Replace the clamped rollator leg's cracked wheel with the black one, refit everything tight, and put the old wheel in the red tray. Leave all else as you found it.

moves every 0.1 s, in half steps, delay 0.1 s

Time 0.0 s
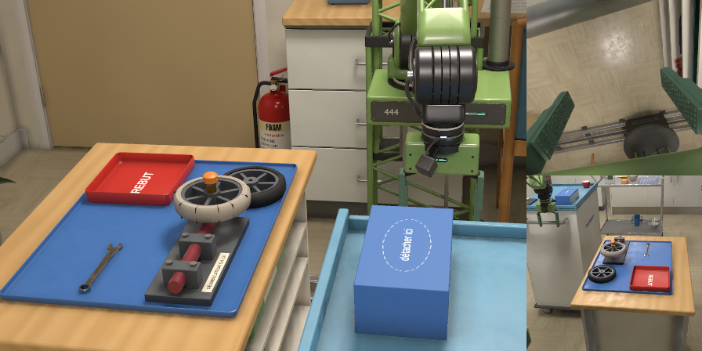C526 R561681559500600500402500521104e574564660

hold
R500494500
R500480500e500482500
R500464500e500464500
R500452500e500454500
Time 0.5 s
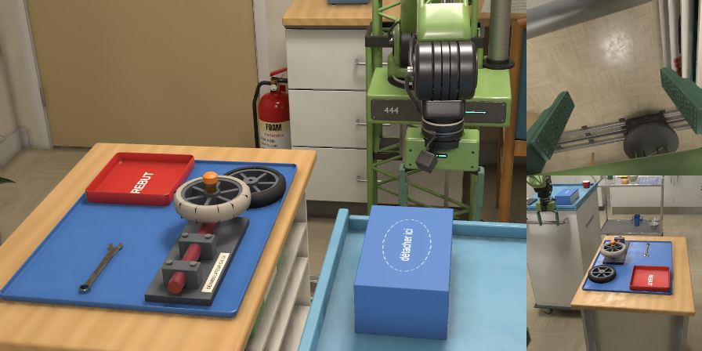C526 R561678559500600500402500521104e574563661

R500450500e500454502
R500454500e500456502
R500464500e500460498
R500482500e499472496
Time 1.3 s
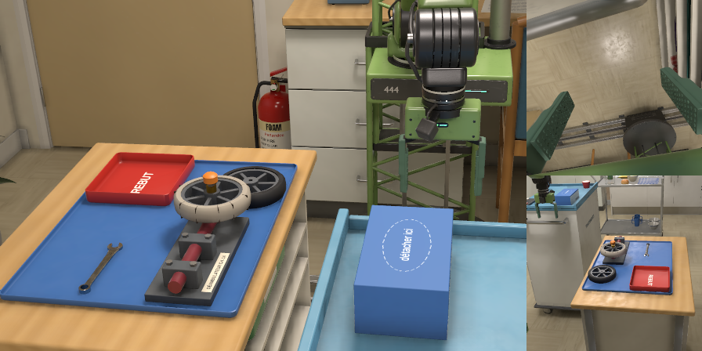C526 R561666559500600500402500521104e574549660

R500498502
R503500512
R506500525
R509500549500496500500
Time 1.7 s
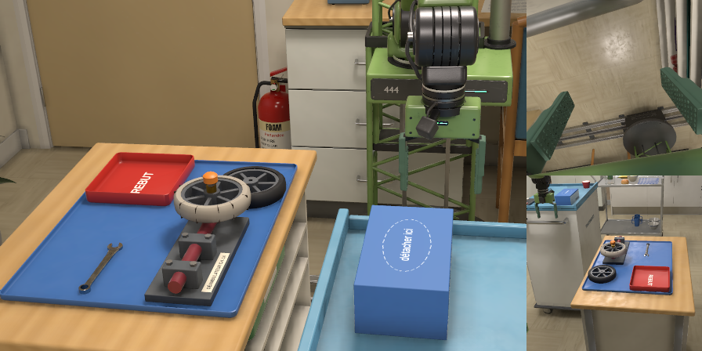C526 R561666561500600500402500521104e574547662

R514502571500490500500
R519504586500486500500
R523510591500482500500
R527514592500480500500
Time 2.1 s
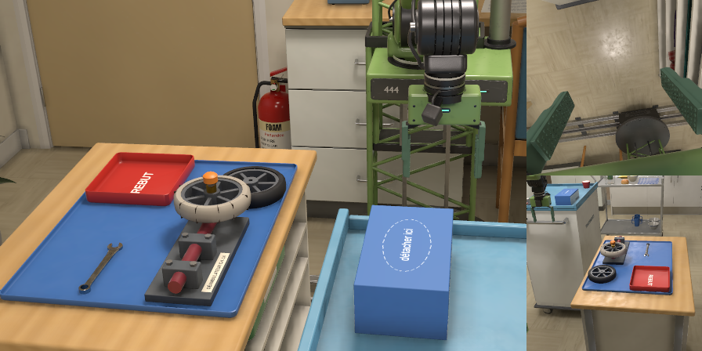C526 R565667576500600500401500513104e576539669

R532514587500480500500
R534518568502482500500
R530520551502482500500
R523518530502484500500
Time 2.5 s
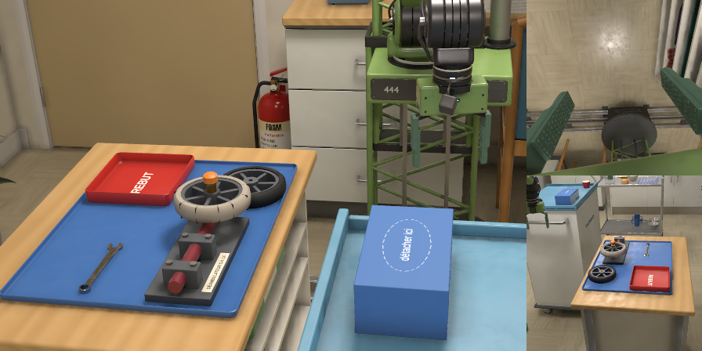C526 R571671593500600499400500499104e579531679

R517510513500488500500
R509508502
hold
hold
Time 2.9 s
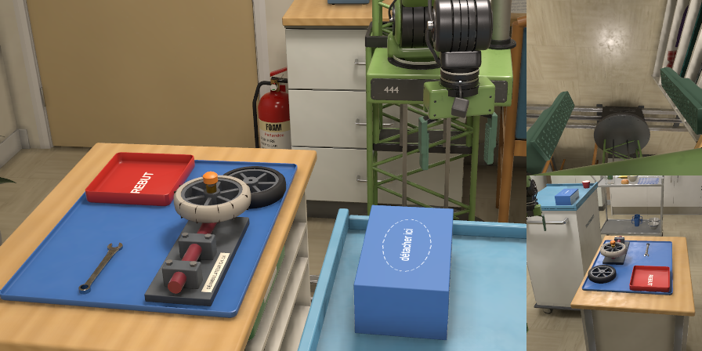C526 R574673596500600499400500492104e581530680

hold
hold
B500497497
B500487488
B500474474
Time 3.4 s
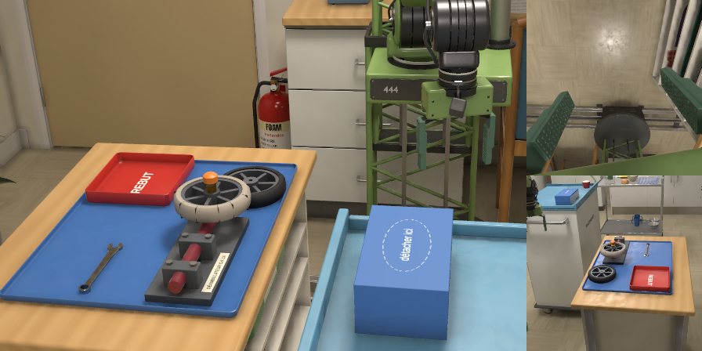C526 R572673596500600500400500492104e580530680

B501460462
B502451453
B504445447
B506443445
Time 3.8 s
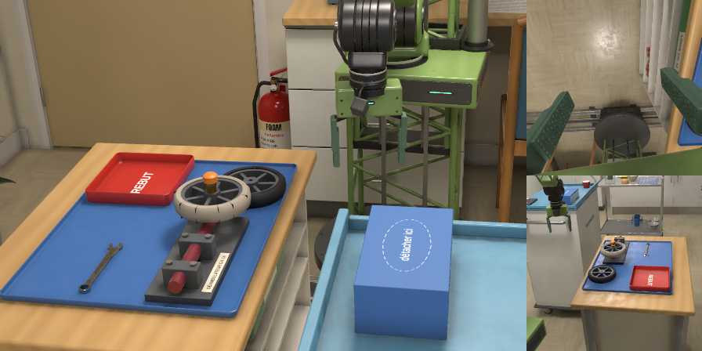C526 R530673604500600500400500505104e552530685

B508445446
B510451451
B510460460
B508472472
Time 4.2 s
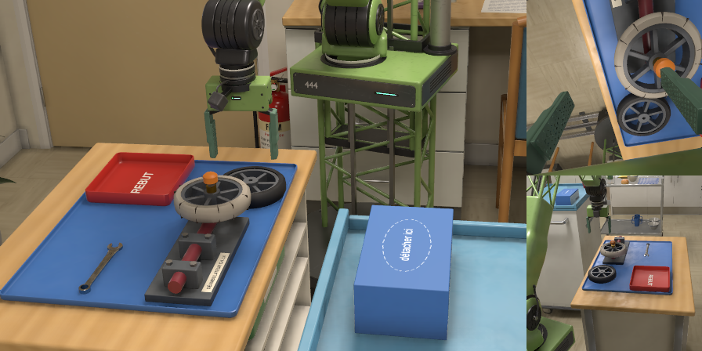C526 R475673618500600499402500520104e509530696

B504486485
R504500499
hold
hold
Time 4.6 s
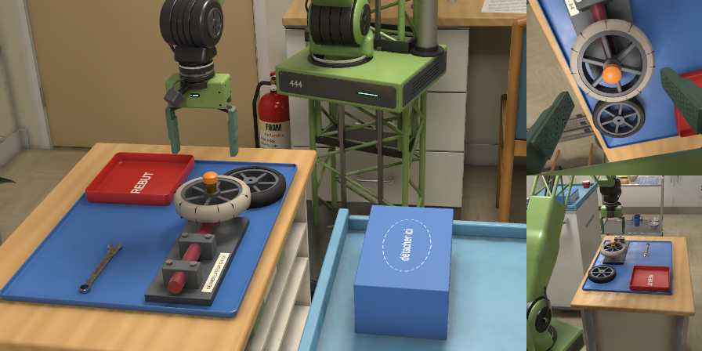C526 R463673623500600500403500524104e496530700

hold
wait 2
R500506502500500500460
R503514505502500500460
R503526503502500500460
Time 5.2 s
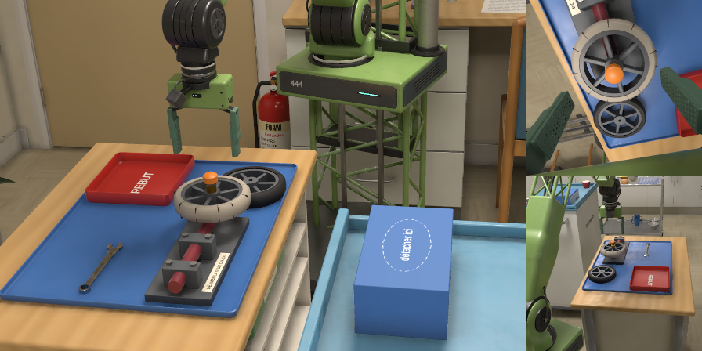C526 R463673623500600500403500524102e496530700

R500538502500500500460
R498556500500500500464
R500566500
R500556500
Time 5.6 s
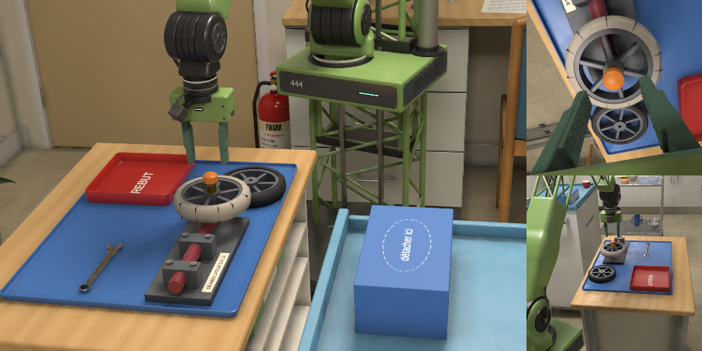C526 R463681624500600500403500524048e494534696

R500534500
R500514500
hold
R500498502
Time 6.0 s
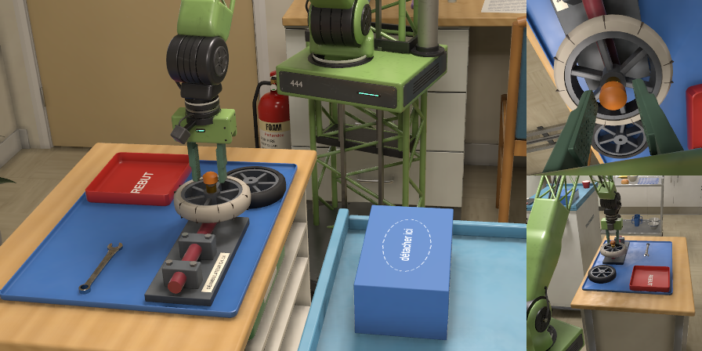C526 R463690623500600500403500524041e492538691

R500500500500500500460
hold
hold
hold
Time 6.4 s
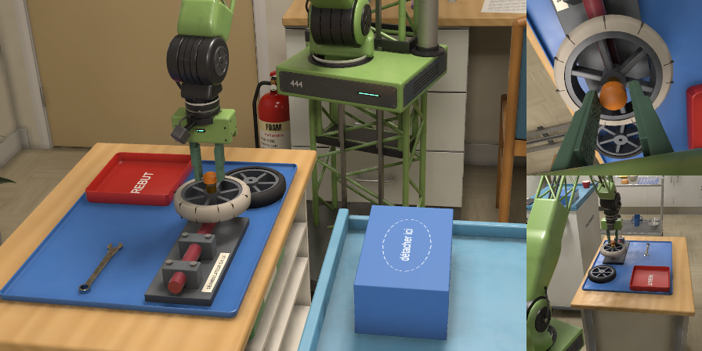C526 R463690623500600500403500524028e492538691

hold
hold
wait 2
R498492500
R498486500
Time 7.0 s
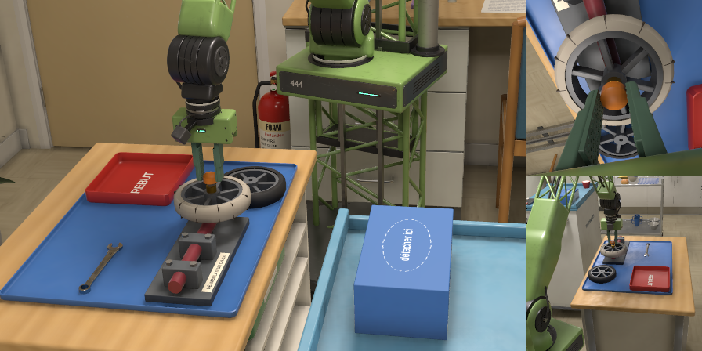C526 R463690623500600500403500524027e492538691

R498476500
R498464500
R500464500
R500470500
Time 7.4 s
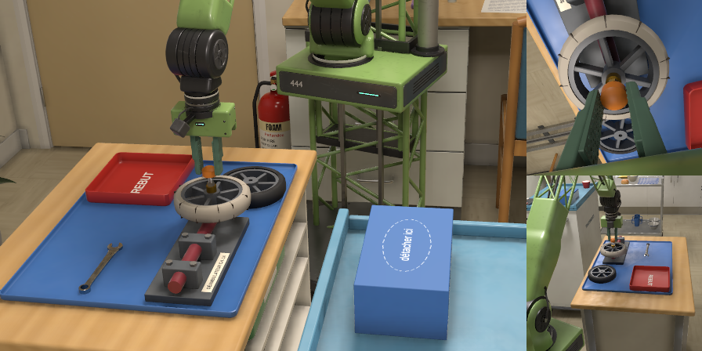C526 R463686624500600500403500524027e493536694

R500466500
R500468500
R500482500
hold
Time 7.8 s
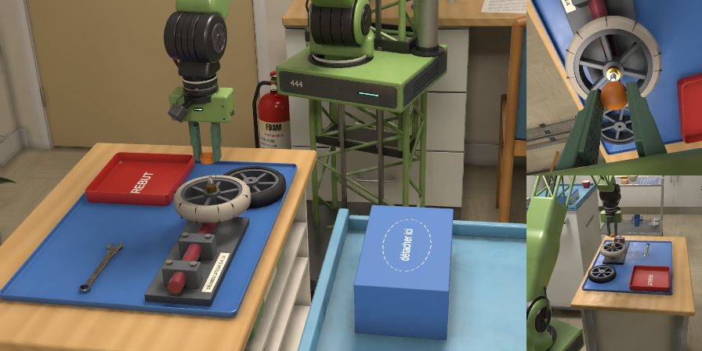C526 R463679623500600500403500524027e494532697

R500502500
hold
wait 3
R502500500
hold
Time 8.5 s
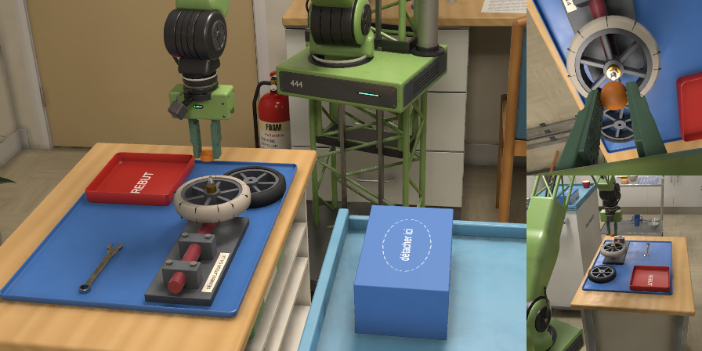C526 R463678623500600500403500524027e495532697

hold
hold
R490504494
R478510486
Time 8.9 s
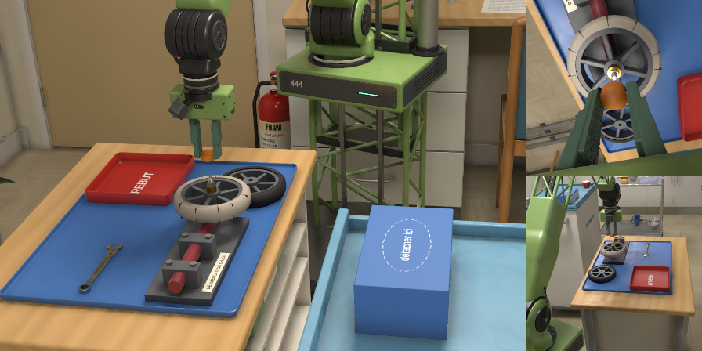C526 R463678623500600500403500524027e495532697

R460522476
R445530465
R435540457498498500500
R430548454
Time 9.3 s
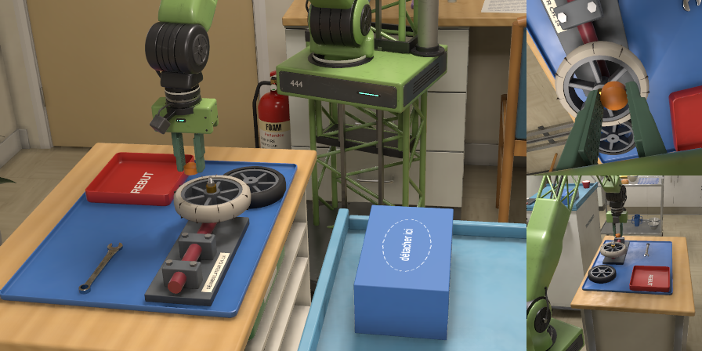C526 R453684617500600501403500524027e489538693

R429554457
R433560458
R438566463
R445574465500498500500
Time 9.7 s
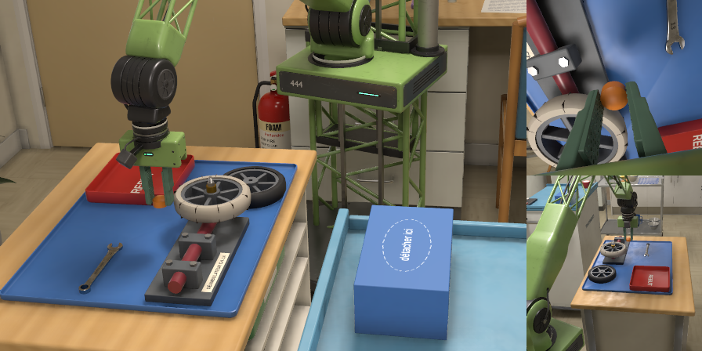C526 R438696608500600500403500523027e478552684

R457576473
R469572480
R481560490
R490552494
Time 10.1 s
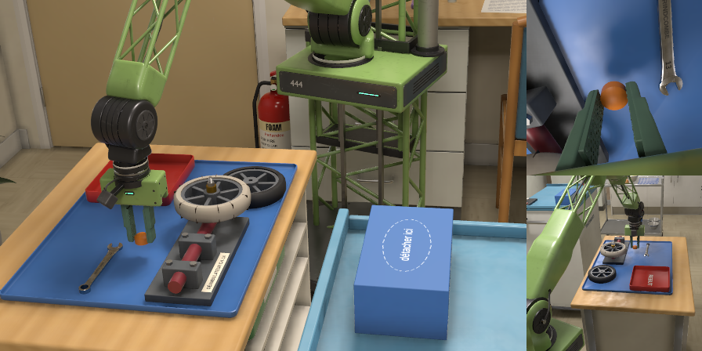C526 R430712603501600500403501522027e470566676

R498534498
R500520500
R500508500
R500502500500498500510
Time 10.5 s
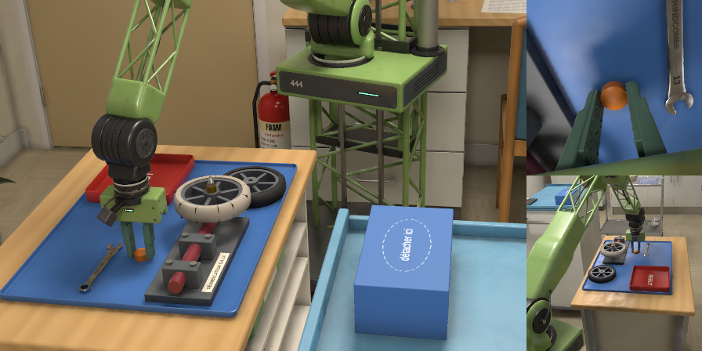C526 R429719602500600500403500522027e468572672

hold
hold
hold
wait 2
R500480500
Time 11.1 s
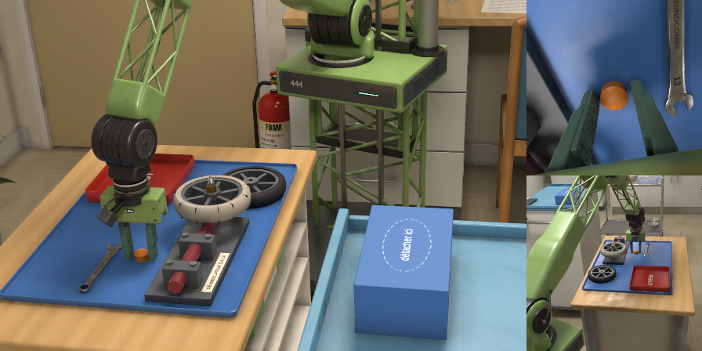C526 R429719602500600500402500521037e468572672

R497462497500500500495
R485456487
R469470472
R446486453
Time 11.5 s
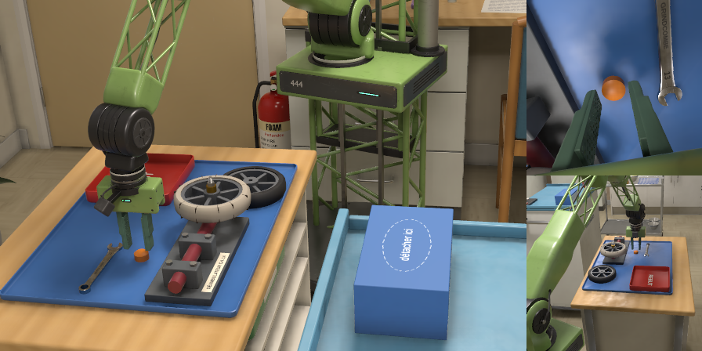C526 R428712601500600500402500521032e468569674

R433498437
R433508439
R443510449
R460508466
